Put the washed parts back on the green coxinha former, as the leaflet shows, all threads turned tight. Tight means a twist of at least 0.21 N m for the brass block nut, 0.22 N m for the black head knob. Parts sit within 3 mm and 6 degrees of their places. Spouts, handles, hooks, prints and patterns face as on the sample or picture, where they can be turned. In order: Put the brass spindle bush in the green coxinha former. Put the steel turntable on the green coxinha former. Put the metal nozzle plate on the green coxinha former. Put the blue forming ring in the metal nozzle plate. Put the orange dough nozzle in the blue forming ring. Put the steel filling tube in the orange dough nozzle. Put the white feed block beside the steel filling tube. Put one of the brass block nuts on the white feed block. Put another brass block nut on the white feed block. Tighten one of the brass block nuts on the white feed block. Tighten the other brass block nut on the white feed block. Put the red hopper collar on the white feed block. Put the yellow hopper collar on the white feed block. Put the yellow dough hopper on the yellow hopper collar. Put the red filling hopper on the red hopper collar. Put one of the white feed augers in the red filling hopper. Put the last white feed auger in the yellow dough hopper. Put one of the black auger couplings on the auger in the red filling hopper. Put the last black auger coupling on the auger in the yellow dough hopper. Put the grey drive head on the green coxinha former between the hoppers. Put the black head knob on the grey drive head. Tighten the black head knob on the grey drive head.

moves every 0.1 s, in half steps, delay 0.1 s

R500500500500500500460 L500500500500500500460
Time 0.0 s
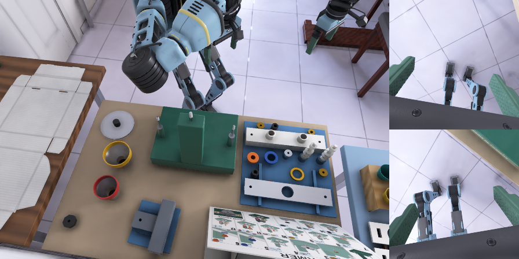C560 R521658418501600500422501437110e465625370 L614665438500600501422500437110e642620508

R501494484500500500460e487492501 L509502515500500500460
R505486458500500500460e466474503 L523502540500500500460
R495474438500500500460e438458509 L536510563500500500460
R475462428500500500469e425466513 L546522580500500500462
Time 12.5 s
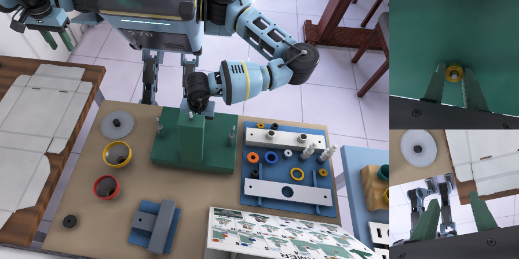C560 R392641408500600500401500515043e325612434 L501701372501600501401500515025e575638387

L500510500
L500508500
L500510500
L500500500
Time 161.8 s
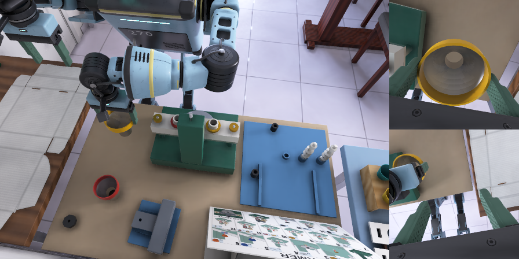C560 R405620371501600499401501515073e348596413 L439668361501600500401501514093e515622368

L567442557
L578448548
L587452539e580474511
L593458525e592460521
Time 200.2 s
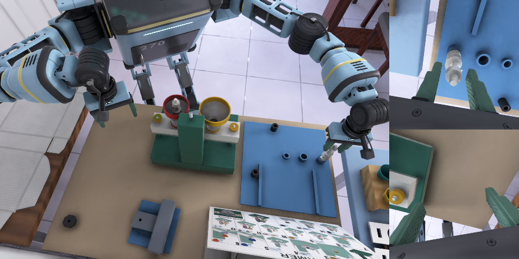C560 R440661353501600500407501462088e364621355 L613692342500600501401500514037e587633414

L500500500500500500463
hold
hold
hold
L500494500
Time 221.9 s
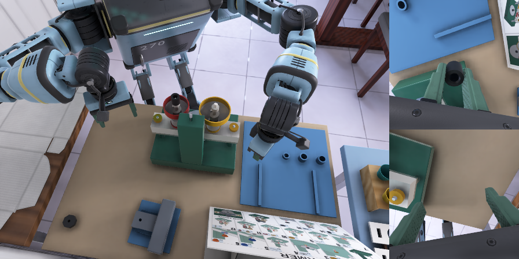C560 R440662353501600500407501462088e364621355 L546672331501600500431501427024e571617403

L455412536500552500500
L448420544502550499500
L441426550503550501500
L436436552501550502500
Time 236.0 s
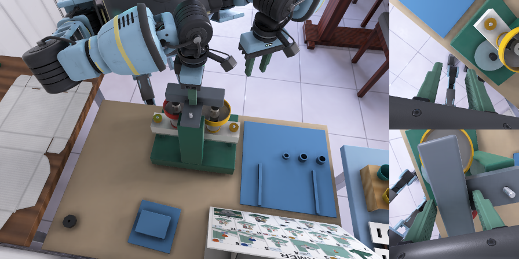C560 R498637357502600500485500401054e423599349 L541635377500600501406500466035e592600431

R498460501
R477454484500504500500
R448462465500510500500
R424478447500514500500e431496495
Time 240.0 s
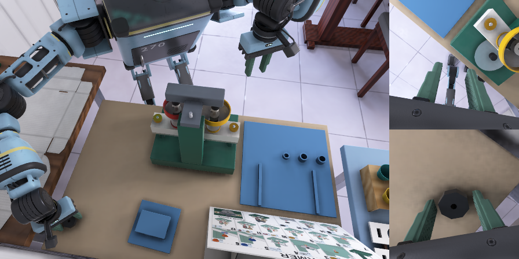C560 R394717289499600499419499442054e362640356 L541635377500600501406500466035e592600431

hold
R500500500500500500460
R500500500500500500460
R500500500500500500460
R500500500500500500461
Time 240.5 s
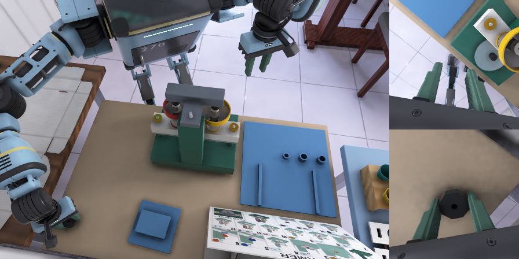C560 R394717289499600499419499442038e362640356 L541635377500600501406500466035e592600431

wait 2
R500488500
R500466500
R511442506500496500500
R533430518500488500500e491470504
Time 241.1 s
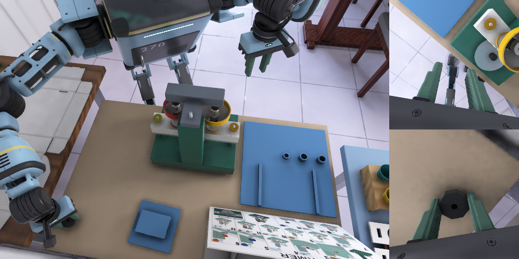C560 R394714289499600499419499442038e361639356 L541635377500600501406500466035e592600431

R552426526500482500500e495468503
R564424532502480499500e503470496
R572426535502480499500
R574428536500478500500
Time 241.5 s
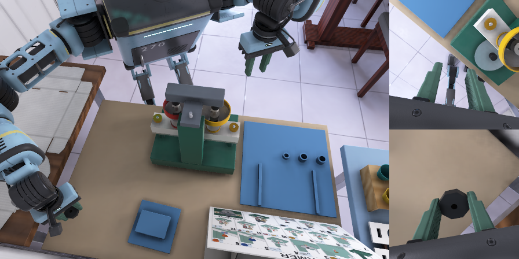C560 R404698294500600499426499433038e360633357 L541635377500600501406500466035e592600431

R575430538500478500500
R575430538503480501500
R575430538503480501500
R574430536500480500500e531470481
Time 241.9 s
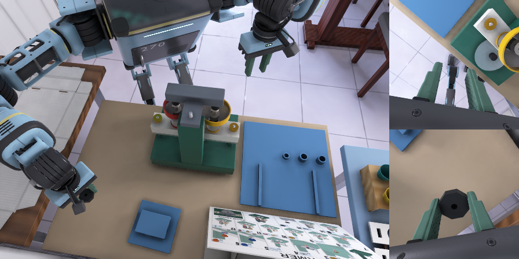C560 R420683302500600499437499423038e364628355 L541635377500600501406500466035e592600431

R574430536500480500500e534466484
R574430536500478500500e542468480
R575430538500478500500e546468481
R575432538502480499500e550462483
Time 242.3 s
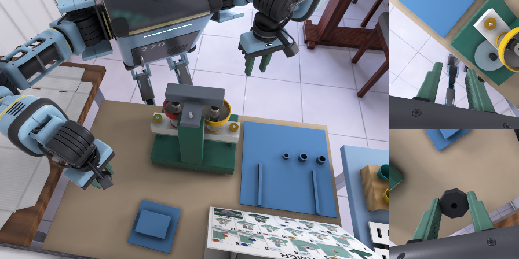C560 R436668310500600498449499414038e371622351 L541635377500600501406500466035e592600431

R577432537502480499500
R577432537500480500500
R577432537500480500500
R578436539500478500500
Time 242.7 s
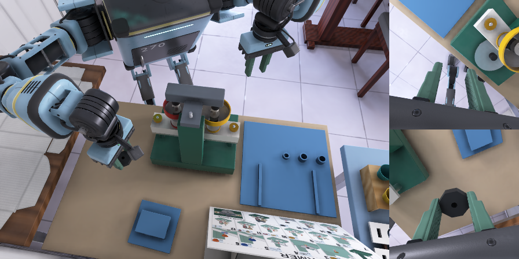C560 R452653318500600499463499407038e383614347 L541635377500600501406500466035e592600431

R580438540500478500500
R581440541500480500500e572458499
R583442541499480498500
R583444541499480498500e576452511
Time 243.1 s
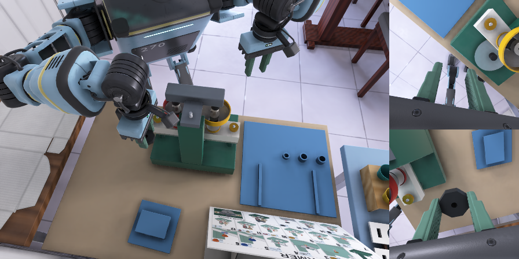C560 R469639326500600499478499402038e398606346 L541635377500600501406500466035e592600431

R583452541500480500500e575450518
R580456538500482500500e576458520
R569470534500484500500e565476516
R555488527499488498500e547490511
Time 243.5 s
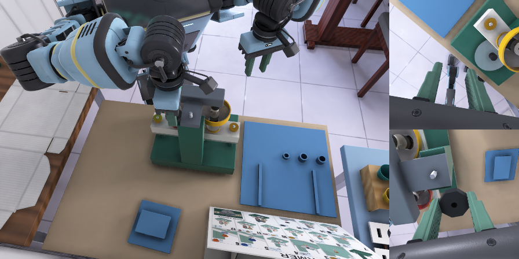C560 R487628335500600499492499400038e415596349 L541635377500600501406500466035e592600431

R534498517499492498500
R514500507500496500500
hold
hold
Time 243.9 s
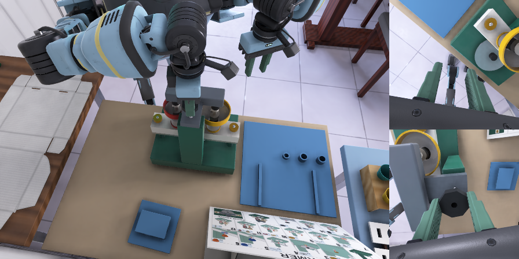C560 R495627339501600499499499400038e423595351 L541635377500600501406500466035e592600431

hold
R500500500
R500502500
R501506497
R501510497
R499510498
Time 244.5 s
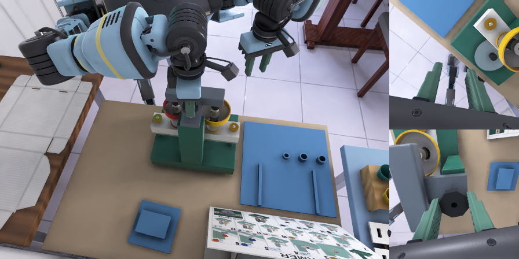C560 R495628339501600499499499400038e423595351 L541635377500600501406500466035e592600431

R500510500
R500510500
R500510500
R500510500
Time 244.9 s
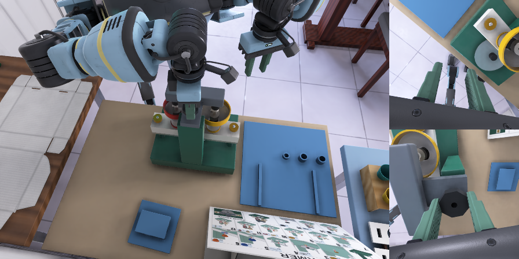C560 R495630339501600499499499400038e422596350 L541635377500600501406500466035e592600431

R500510500
R500512500
R500510500
R500510500
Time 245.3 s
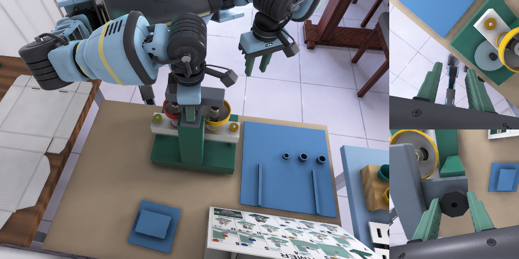C560 R495632339501600499499499400038e422598350 L541635377500600501406500466035e592600431

R500510500
R500510500
R500500500
hold
hold
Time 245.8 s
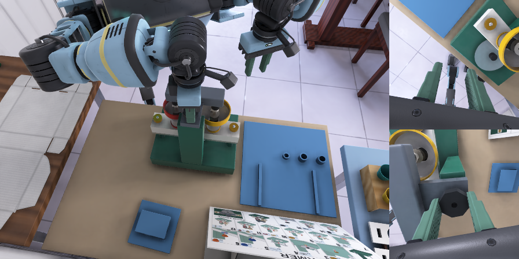C560 R495633339501600499499499400038e422598349 L541635377500600501406500466035e592600431

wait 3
R500500500500544500500
R500500500500588500500
R500500500499604498500e494482507
R500500500499606498500
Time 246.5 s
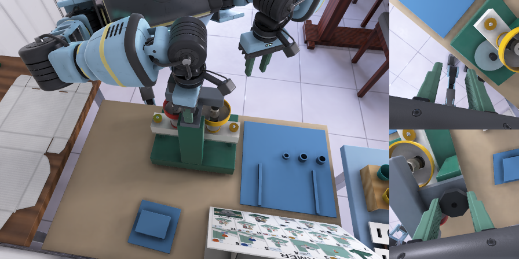C560 R495633339501600498468499405038e421598350 L541635377500600501406500466035e592600431

R500500500500606500500e496480511
R500500500499606498500
R500500500499606498500
R500500500499606498500e497476512
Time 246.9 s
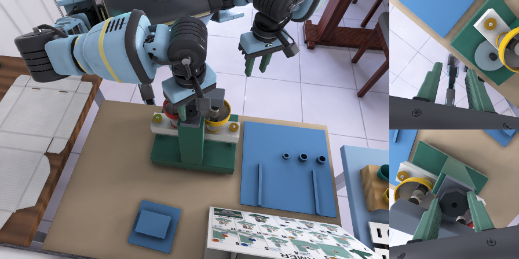C560 R495633338500600498411499455038e421593352 L541635377500600501406500466035e592600431

R500500500499606498500
R500500500499608498500
R501500502499608498500e499480512
R501500502499600498500
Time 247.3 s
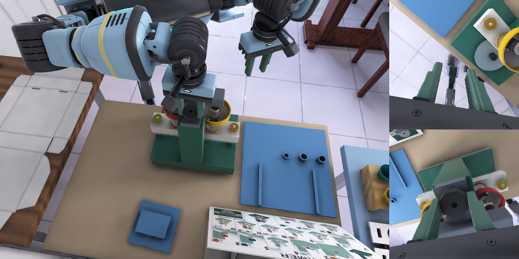C560 R495633338499600498405500531038e421589354 L541635377500600501406500466035e592600431

R501500502499562498500
R501500502499522498500
hold
hold
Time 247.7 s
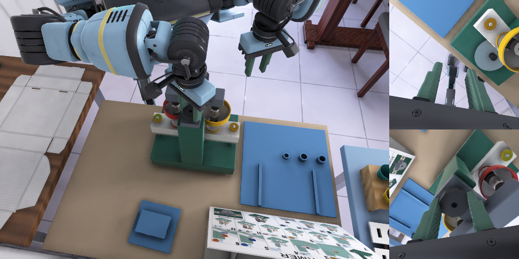C560 R495633338499600498430500572038e421587355 L541635377500600501406500466035e592600431

R500500500500500500500
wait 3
R500500500500500500512
hold
hold
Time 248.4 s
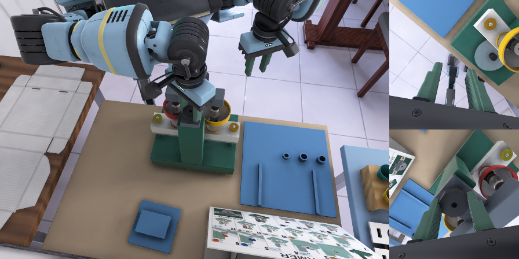C560 R495633338499600499430500572045e421587355 L541635377500600501406500466035e592600431

hold
R500500500499482498500
R500500500499442498500
R500500500500410500500e499516489
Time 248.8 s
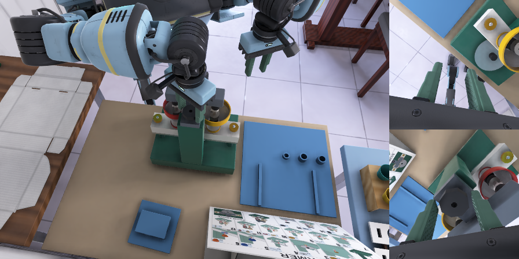C560 R495633339500600498423501564050e420587355 L541635377500600501406500466035e592600431

R500500500500396500500
R501500502500394500500
R500500500500394500500e502518490
R500500500500394500500
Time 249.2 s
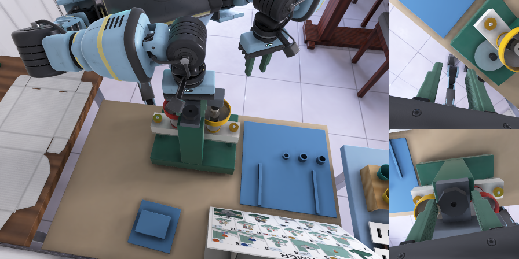C560 R495633339501600498400501494050e420592352 L541635377500600501406500466035e592600431

R500500500498394501500
R500502500498394501500e505516491
R500500500501394502500
R500500500501394502500
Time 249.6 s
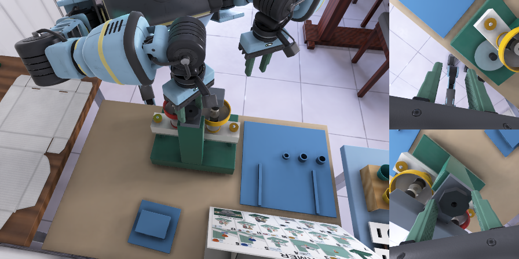C560 R495633339501600498434499425050e420596350 L541635377500600501406500466035e592600431

R500500500500394500500e504514494
R500500500500392500500
R500500500500392500500
R500502500498394501500e503508496
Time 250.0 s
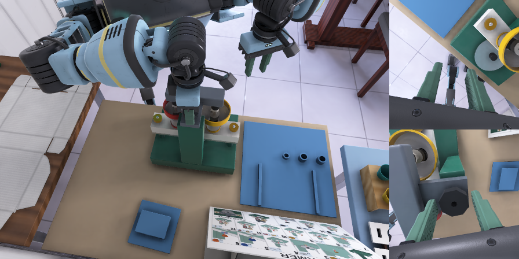C560 R495633339501600499507499400050e421599349 L541635377500600501406500466035e592600431

R500500500498394501500e495490504
R500498500500394500500
R500500500500394500500e504504498
R500502500500394500500e499494503
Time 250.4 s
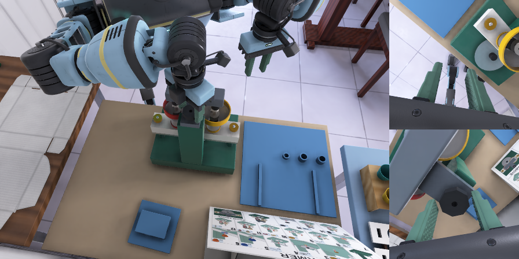C560 R495633339501600499575499434050e422600349 L541635377500600501406500466035e592600431

R500500500500394500500e499492503
R500498500498394501500
R500500500498394501500e502502499
R500502500500394500500e499494503
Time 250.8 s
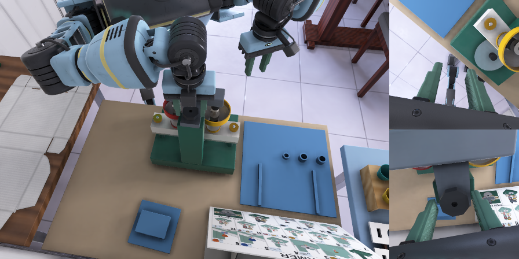C560 R495633339500600499600500506050e422600349 L541635377500600501406500466035e592600431

R500500500500394500500
R500500500500410500500e501508497
R500500500500450500500
R500500500500484500500
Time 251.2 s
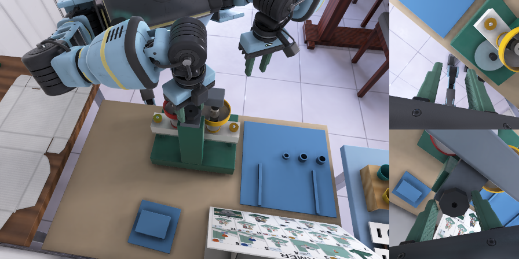C560 R495633339500600499573501568050e422600348 L541635377500600501406500466035e592600431

hold
R500500500
R500500500500500500460
R500500500500500500460
R500500500500500500460
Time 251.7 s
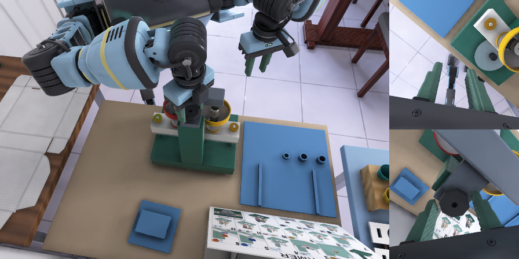C560 R495633339500600499571501570043e422601348 L541635377500600501406500466035e592600431

R500500500500502500490
R500500500500518500490
R500500500500556500490
R500500500500590500500e496484506
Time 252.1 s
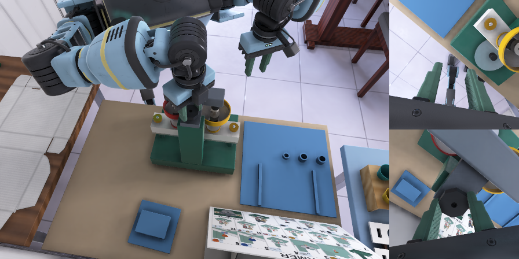C560 R495633339500600499578501562038e422600348 L541635377500600501406500466035e592600431

R500500500500604500500
R500500500500606500500
R500500500500606500500e497482508
R500500500500606500500
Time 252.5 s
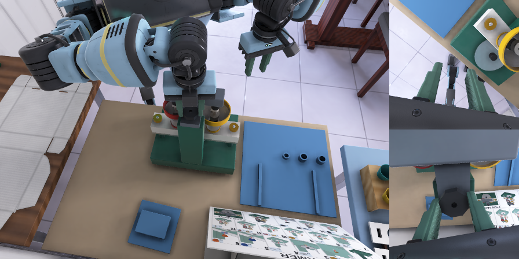C560 R495634339500600499600500492038e422598349 L541635377500600501406500466035e592600431

R500500500500608500500
R500500500500608500500e498480510
R500500500500606500500
R500500500500606500500
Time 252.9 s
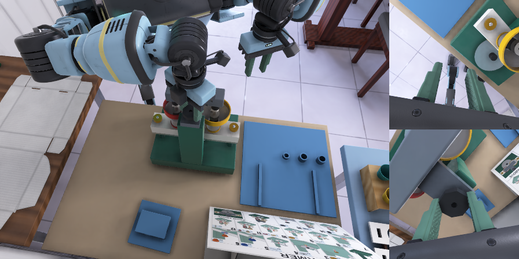C560 R495634339500600499564499423038e421594351 L541635377500600501406500466035e592600431

R500500500499606498500e496478511
R500500500499606498500
R500500500500606500500e498476514
R500500500500606500500
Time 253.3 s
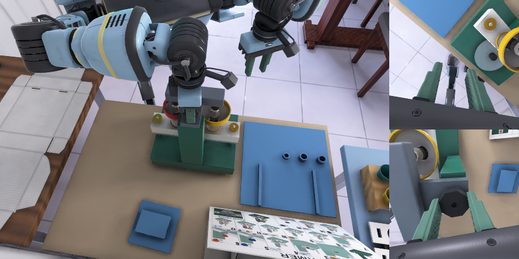C560 R495634339500600499492499400038e420590353 L541635377500600501406500466035e592600431

R500500500499608498500
R500500500499608498500e499476516
R500500500500606500500e500484513
R500500500500606500500
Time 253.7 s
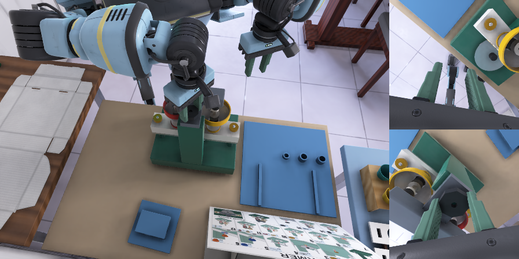C560 R495634339500600499423500436038e420585356 L541635377500600501406500466035e592600431

R500500500500606500500e497500499
R501500502500606500500
R501500502500606500500e498504496
R501500502500606500500
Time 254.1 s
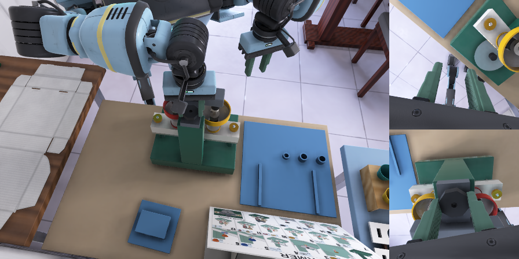C560 R495634339500600499400500508038e420584357 L541635377500600501406500466035e592600431

R501500502500606500500e499504498
R501500502500590500500
R500500500500550500500e498506496
R501500502499516498500
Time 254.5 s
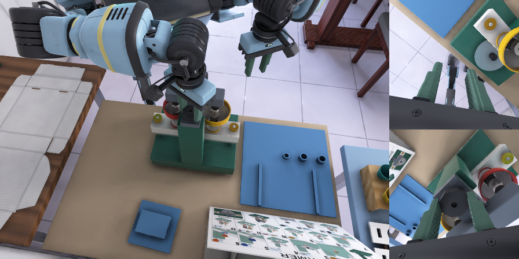C560 R495634339500600499428501570038e421584357 L541635377500600501406500466035e592600431

hold
R501500502500500500500
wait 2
R501500502500498500512
hold
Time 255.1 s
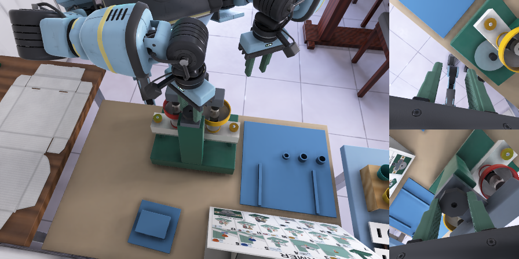C560 R495634339500600499430501572038e420585357 L541635377500600501406500466035e592600431

R500500500
hold
R499500498500484500500e498514490
R500500500500444500500
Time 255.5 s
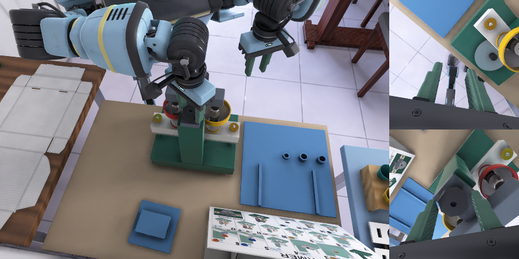C560 R495634339500600499430501571050e420585357 L541635377500600501406500466035e592600431

R500500500500410500500
R500500500500396500500
R500500500500394500500
R500500500500394500500e502520490
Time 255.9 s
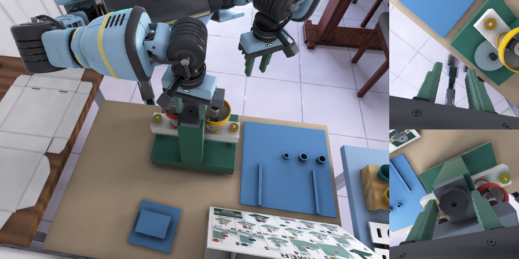C560 R495634339500600499403501523050e420591353 L541635377500600501406500466035e592600431

R500500500500394500500e502510495
R500500500500394500500e503506496
R500500500498394501500
R499502498498394501500
